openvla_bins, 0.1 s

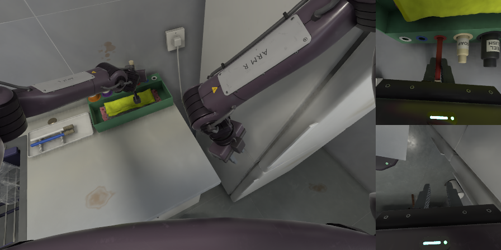R 157 96 575, 47 54 70, 57 -79 22, 32. L -239 -226 809, -16 -35 92, -98 16 -11, 11. Base. Camera 658, 0 -56 -83

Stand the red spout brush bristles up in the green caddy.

128 128 128 128 128 128 75 128 129 130 128 128 128 16 128 128 128
